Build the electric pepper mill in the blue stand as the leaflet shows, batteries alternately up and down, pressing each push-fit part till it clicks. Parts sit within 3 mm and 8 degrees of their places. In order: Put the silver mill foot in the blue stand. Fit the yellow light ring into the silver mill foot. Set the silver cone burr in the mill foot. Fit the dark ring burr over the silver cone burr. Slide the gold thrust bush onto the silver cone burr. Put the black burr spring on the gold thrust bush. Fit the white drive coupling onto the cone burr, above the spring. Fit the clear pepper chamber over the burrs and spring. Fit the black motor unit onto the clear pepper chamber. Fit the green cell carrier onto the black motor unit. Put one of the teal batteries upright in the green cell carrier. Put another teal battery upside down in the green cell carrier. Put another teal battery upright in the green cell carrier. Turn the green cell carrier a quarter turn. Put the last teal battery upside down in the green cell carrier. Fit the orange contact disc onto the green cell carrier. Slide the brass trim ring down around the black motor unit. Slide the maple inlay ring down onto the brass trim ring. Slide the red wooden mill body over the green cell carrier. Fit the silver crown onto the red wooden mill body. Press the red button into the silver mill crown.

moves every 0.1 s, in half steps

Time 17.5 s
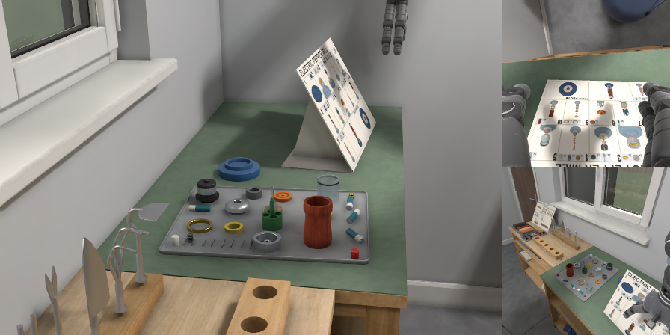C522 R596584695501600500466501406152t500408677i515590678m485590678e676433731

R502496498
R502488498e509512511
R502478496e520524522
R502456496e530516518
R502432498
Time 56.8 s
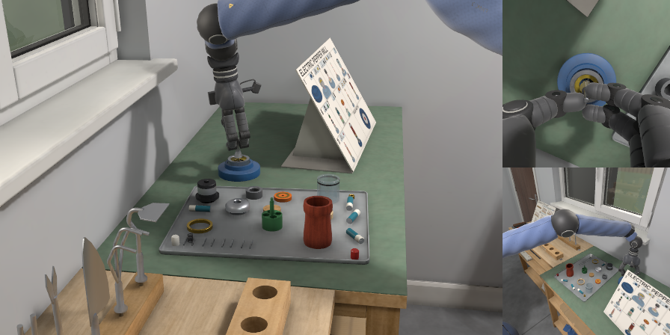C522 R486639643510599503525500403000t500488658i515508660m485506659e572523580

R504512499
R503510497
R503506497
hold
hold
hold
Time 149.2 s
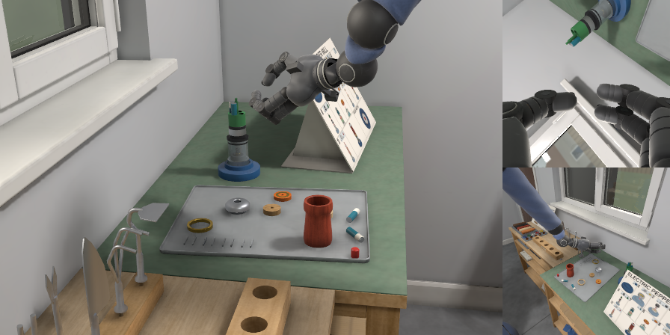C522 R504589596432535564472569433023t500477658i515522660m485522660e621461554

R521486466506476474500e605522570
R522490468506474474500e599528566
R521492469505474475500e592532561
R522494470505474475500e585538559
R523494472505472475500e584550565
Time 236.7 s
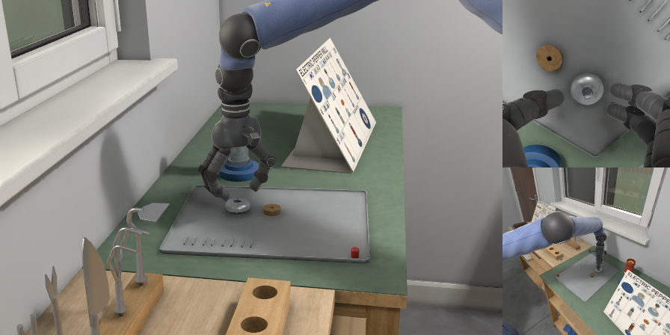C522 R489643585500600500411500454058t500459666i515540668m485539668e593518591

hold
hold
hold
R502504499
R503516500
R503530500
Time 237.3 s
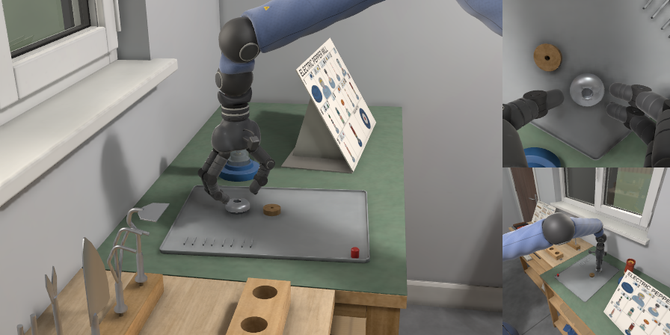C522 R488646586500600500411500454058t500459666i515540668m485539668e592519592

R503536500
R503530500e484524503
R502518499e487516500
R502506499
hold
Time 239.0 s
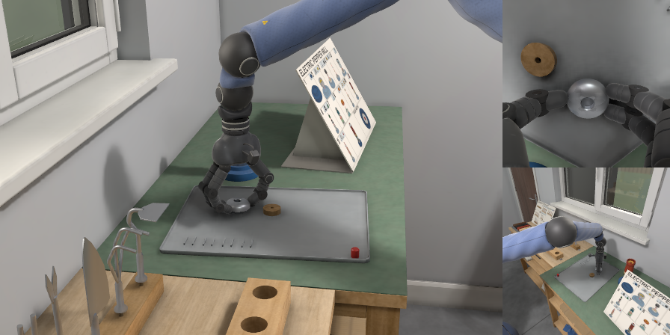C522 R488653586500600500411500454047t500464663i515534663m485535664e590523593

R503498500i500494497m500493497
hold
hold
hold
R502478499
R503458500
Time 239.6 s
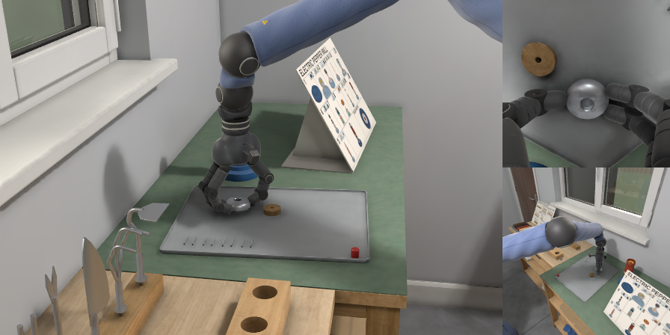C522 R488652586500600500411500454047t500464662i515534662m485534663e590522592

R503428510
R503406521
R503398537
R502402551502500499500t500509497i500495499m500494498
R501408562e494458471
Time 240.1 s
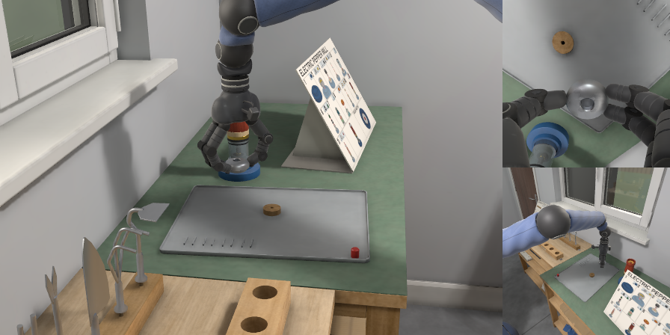C522 R488629594500600500411500454047t500464662i515534662m485534663e596510589

R500414568e490460469
R502414572t500509496i500494498m500493497
R503418574502498499500
R504424578
R502428582
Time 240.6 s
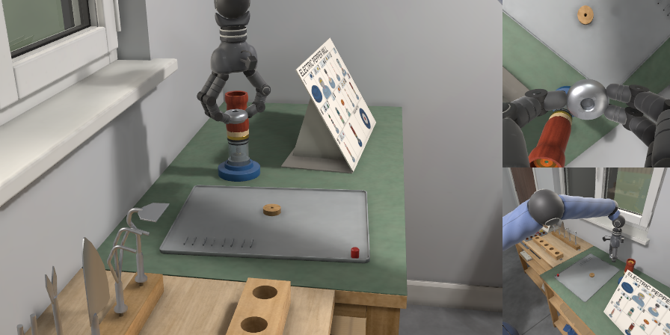C522 R488607614501600500412501453047t500465662i515534662m485535662e594499581

R502434588
R502442591
R502454591
R504468584503500497500
R504492560
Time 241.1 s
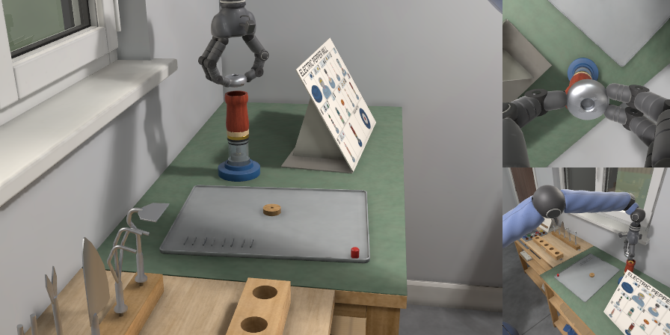C522 R488594636501600500411501453047t500465661i515534662m485535662e582500573

R503510531
R505510512
hold
hold
Rt500509496
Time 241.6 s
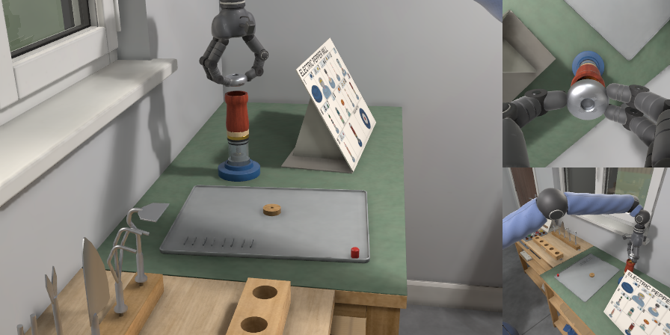C522 R488595643502600501412502453047t500465661i515534662m485535662e580502573

R503498497501500502500
R504506499500500503500
R506518498495500504500
R506526498493500504500
R504526499
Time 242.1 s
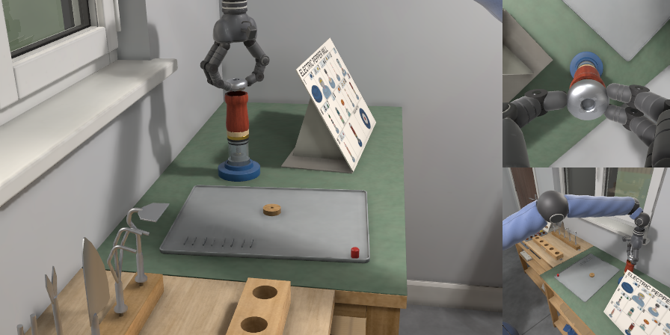C522 R488600643500600499412499453047t500465661i515534662m485535662e583504577

R503520497
R503514497
R503512497
R503514497
R504514499
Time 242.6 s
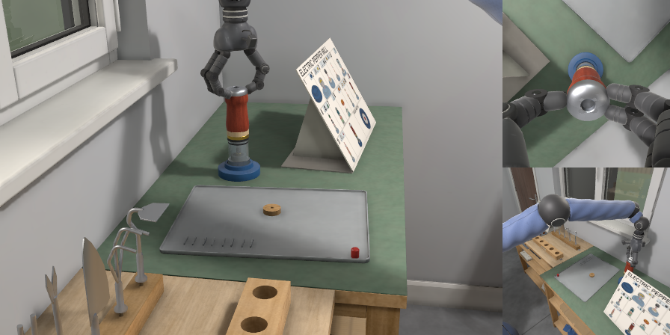C522 R488604643499600498412499453046t500466660i515534662m485535662e584506579

hold
hold
R503502497t500506497i500495498m500495499
R504498499t500502500i500498500m500498500
R504496499t500499501i500501501m500501501
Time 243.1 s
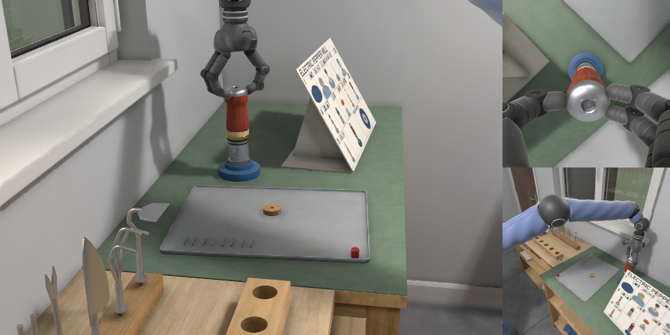C522 R488604643499600498412499453047t500465659i515535662m485536662e583507579

R506492498t500498504i500502504m500502504
R505480496t500497505i500503505m500503505
R505464496
R505452490
R507454478t500502499i500496494m500495494e496480480
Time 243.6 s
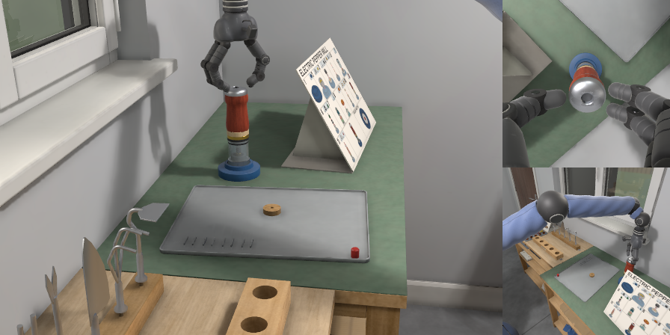C522 R488597642499600498411499453054t500462665i515538667m485539667e583503577

R512476450t500512494i500489494m500488494e521466487
R519502421t500511494i500489495m500488495e542472506
R523518404t500507495i500490498m500490498e552486524
R523528398t500502498m500494499e549498529
R525532397500500500500i500494499m500494499e543506529
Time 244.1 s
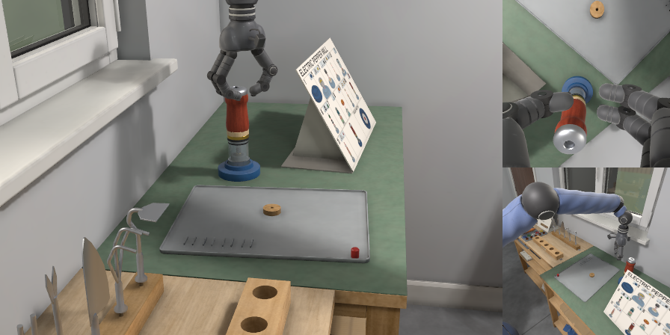C522 R493601619499600499411499453030t500472658i515525660m485525660e598494579

R526534398t500502501e536510527
R530532400t500504500i500499499m500500499e531514526
R535534399t500507498i500498498m500498498e528516526
R539536401t500500499i500499500m500499500e526518525
R541534404t500502498i500496499m500496499e522520523
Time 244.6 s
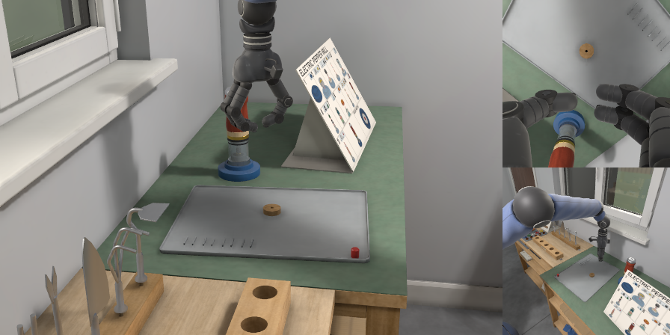C522 R502611592499600500411499453022t500477657i515521659m485521659e610496586

R545534406t500499501i500500501m500500501e520520523
R547534407t500503500i500499500m500499500e518520521
R551536409499502498500t500500501i500502501m500501501
R555536411t500500501m500501501
R559536412
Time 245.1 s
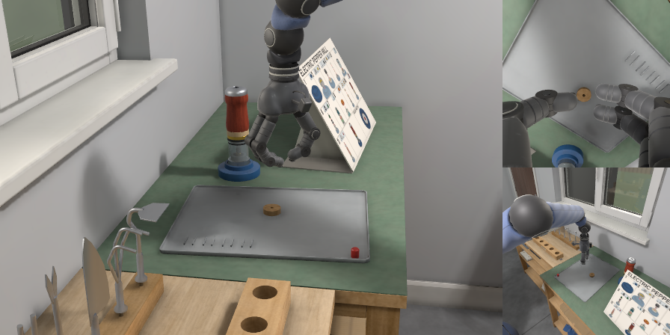C522 R515622567500600500411500454021t500477658i515521660m485521660e617499591

R565536416
R567534419e513516515
R568534420e509512511
R570536422
R571538423
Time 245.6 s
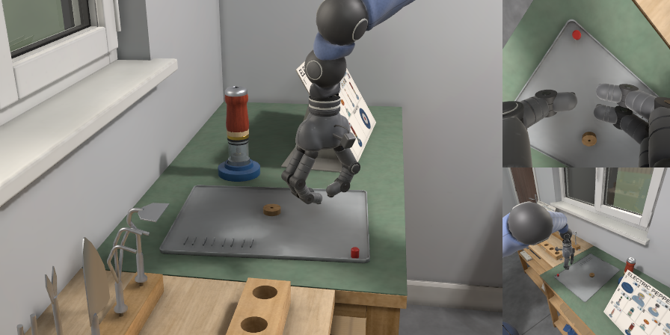C522 R533632544499600500411500454021t500477659i515521660m485521660e621503595

R569540427e495540522
R565544434e490548525
R546542452499500498500
R525534474
R511518488
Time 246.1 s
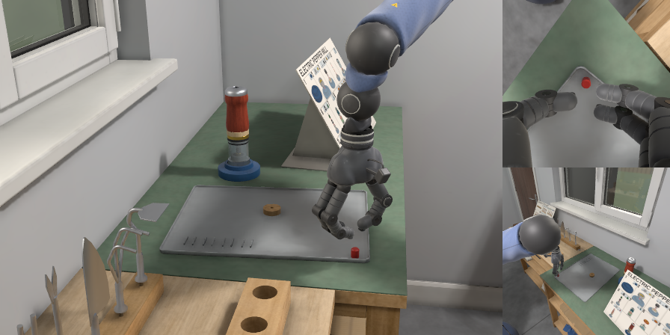C522 R545644532500600500411500454021t500477659i515521660m485521660e618511599

hold
hold
R502506499
R502518499
R502530499
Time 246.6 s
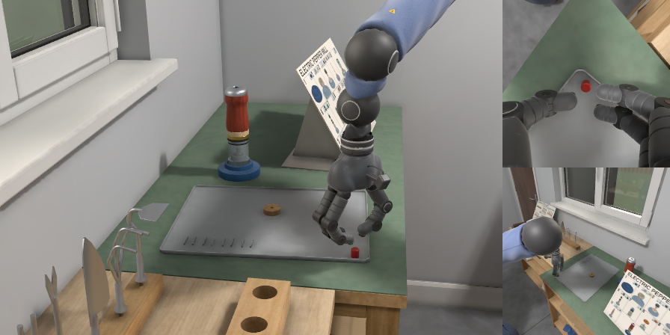C522 R545647531500600500411500454021t500477659i515521660m485521660e616513599

R502536499
R502530499
R502518499
R502506499
hold
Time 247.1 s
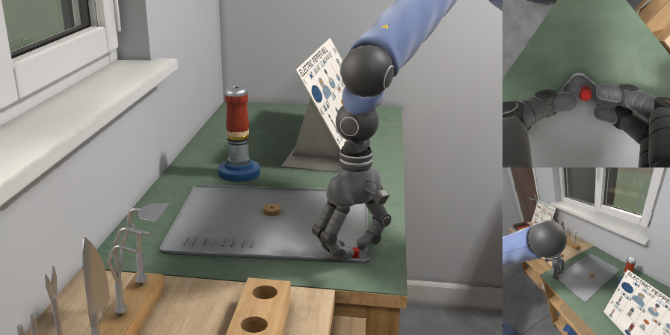C522 R545653531500600500411500454021t500477659i515521660m485521660e613517600

hold
Rt500505500i500495500m500495500
hold
Rt500505500i500495500m500495500
Rt500504500i500495500m500495500
Ri500495500m500495500
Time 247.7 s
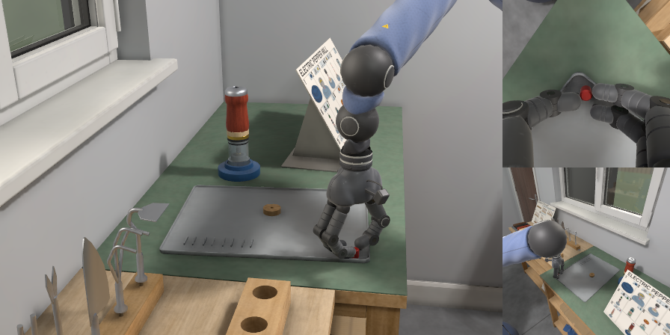C522 R545653531500600500411500454011t500483659i515516660m485516660e613517600

Rt500503500i500495500m500495500
Rt500499500i500499500m500495500
Ri500500499m500495500
Rt500501499i500499499m500500499
Rt500504498i500497498m500499498
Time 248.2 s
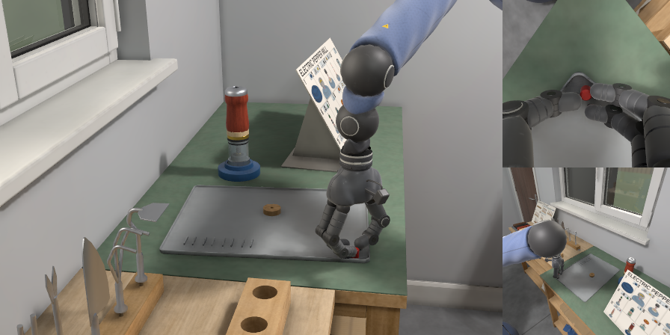C522 R545653531500600500411500454006t500483659i515514660m485509660e613517600

Rt500506497i500494498m500498498
Rt500507496i500493497m500496498
hold
Rt500507497i500491496m500497499
hold
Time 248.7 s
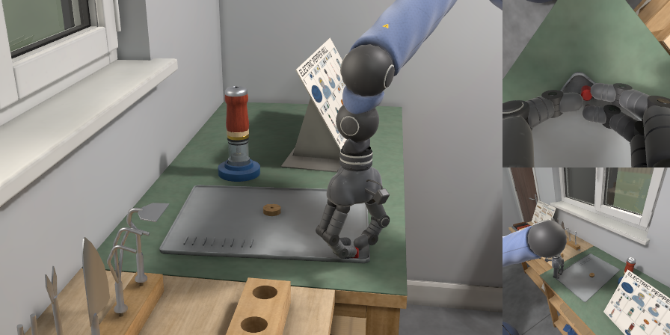C522 R545653531500600500411500454003t500484658i515515661m485506658e613517600

hold
hold
R501484502
R497468508
R485452531t500507496i500489495m500499500
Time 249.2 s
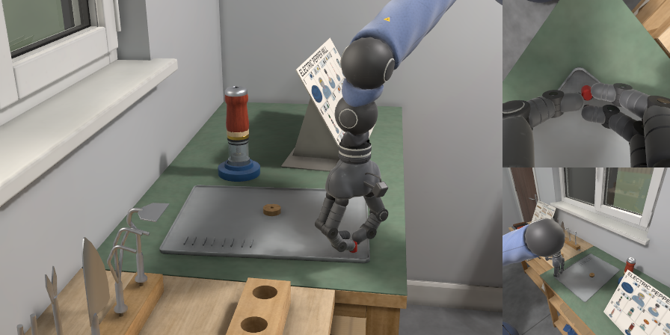C522 R544649533500600500411500454002t500485659i515515661m485505657e615515600

R474442556
R466442574498500501500
R461446581
R458450583
R457452585501500502500
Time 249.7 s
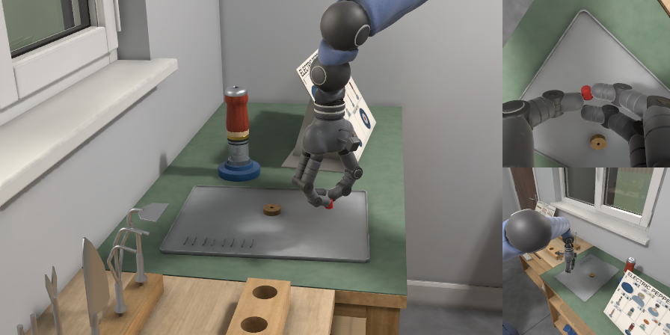C522 R533635554500600498411499454002t500485659i515515662m485504657e625506598

R457450585
R458450583500500503500
R460452582
R460452585
R458452583501500502500
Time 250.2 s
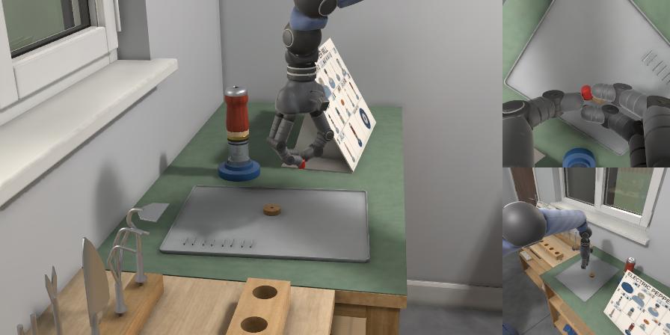C522 R521622578499600497411498454002t500485659i515515662m485504657e627501595

R458452583
R458452583501500502500e472486482
R458452583e466486482
R458452583501500502500e462490483
R458452583t500507497i500488494e456494482
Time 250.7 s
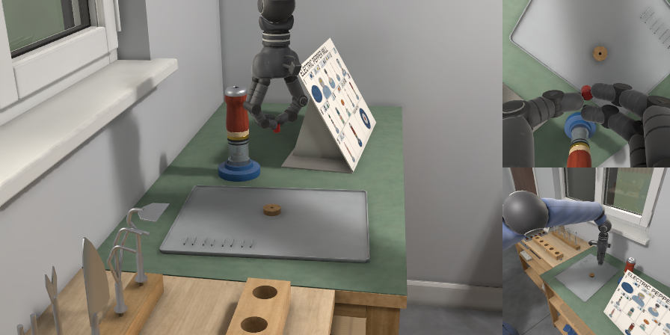C522 R509609601498600497411497454002t500485659i515515662m485504657e620496591

R460452582501500502500e451496479
R458452583500500503500e444498477
R460452585
R461452584
R463456577
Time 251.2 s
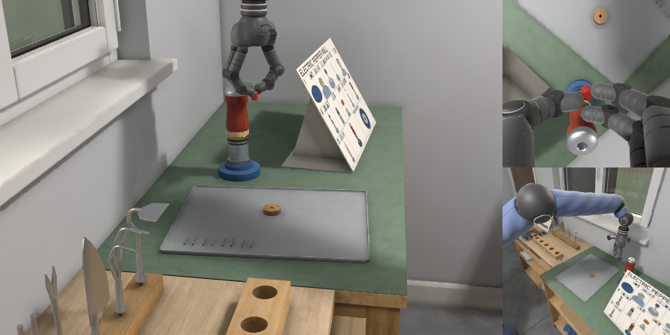C522 R497597625497600495411495454002t500485659i515515662m485504657e605494583

R465460570503500503500
R470468563e426530479
R476474558501500502500
R476478555
R480488544501500502500
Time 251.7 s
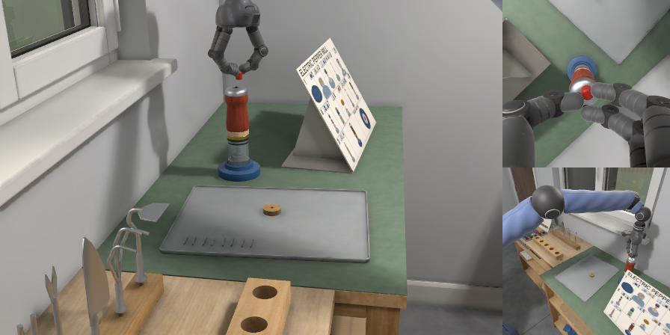C522 R488589641496600495411495454002t500485659i515515662m485504657e586499575

R489504528
R497508515
hold
hold
Ri500488493
